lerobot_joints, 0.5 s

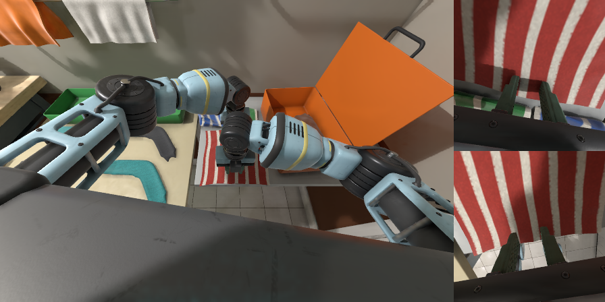R joints 90 10 -81 100 65 -99 76, 409 22 828, 0 -2 -100, 18 -98 2, 34. L joints 108 4 -106 52 94 -72 -122, 609 50 793, 0 0 -100, -18 98 0, 32. Torso joints 415. Base. Head 9 57. Camera 178 11 1308, 53 9 -84, 16 -99 0
{"right_j1.pos": 89.9, "right_j2.pos": 9.6, "right_j3.pos": -81.4, "right_j4.pos": 99.8, "right_j5.pos": 65.2, "right_j6.pos": -98.6, "right_j7.pos": 76.1, "right_grip.pos": 31, "left_j1.pos": 108.0, "left_j2.pos": 4.2, "left_j3.pos": -106.2, "left_j4.pos": 51.9, "left_j5.pos": 94.1, "left_j6.pos": -72.0, "left_j7.pos": -121.6, "left_grip.pos": 29, "t1.pos": 415.3, "forward.pos": 0.0, "left.pos": 0.0, "turn_left.pos": 0.0, "pan.pos": 9.2, "tilt.pos": 57.2}

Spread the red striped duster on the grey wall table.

{"right_j1.pos": 88.6, "right_j2.pos": 10.3, "right_j3.pos": -82.4, "right_j4.pos": 101.0, "right_j5.pos": 63.9, "right_j6.pos": -97.9, "right_j7.pos": 76.8, "right_grip.pos": 31, "left_j1.pos": 108.6, "left_j2.pos": 5.2, "left_j3.pos": -105.8, "left_j4.pos": 53.5, "left_j5.pos": 94.1, "left_j6.pos": -72.1, "left_j7.pos": -121.1, "left_grip.pos": 29, "t1.pos": 415.2, "forward.pos": 0.0, "left.pos": 0.0, "turn_left.pos": 0.0, "pan.pos": 9.1, "tilt.pos": 57.2}
